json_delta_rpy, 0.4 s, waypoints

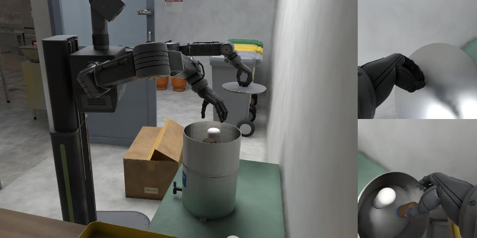R 493 -178 377, 0 0 -100, 92 -40 0, 64, tips 13 1 105, 18 78 106, 3 77 105, -10 78 102, -24 79 90. L 706 288 387, 0 -1 -100, -97 26 0, 18, tips 13 -24 104, 18 -56 105, 3 -53 105, -10 -49 102, -23 -51 92. Base. Camera 346 -1242 772, 2 94 -35, 100 -1 1

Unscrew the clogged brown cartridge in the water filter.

{"right": {"position": {"x": -2.9, "y": -10.1, "z": -3.6}, "grip": 0.72, "thumb": {"thumb_x": 0.0, "thumb_y": 4.0, "thumb_z": 0.0}, "index": {"index_x": 0.0, "index_y": -4.0, "index_z": 0.0}, "middle": {"middle_x": 0.0, "middle_y": -4.0, "middle_z": 0.0}, "ring": {"ring_x": 0.0, "ring_y": -5.0, "ring_z": 0.0}, "little": {"little_x": 1.0, "little_y": -4.0, "little_z": 2.0}}, "left": {"position": {"x": -0.3, "y": -0.6, "z": 1.4}, "grip": 0.03, "thumb": {"thumb_x": 2.0, "thumb_y": -14.0, "thumb_z": -4.0}, "index": {"index_x": -1.4, "index_y": 11.5, "index_z": -3.1}, "middle": {"middle_x": 0.2, "middle_y": 3.0, "middle_z": -1.1}, "ring": {"ring_x": 0.0, "ring_y": 0.1, "ring_z": 0.0}}, "base": {"forward": 0.0, "left": 0.1, "turn_left": 0.0}}
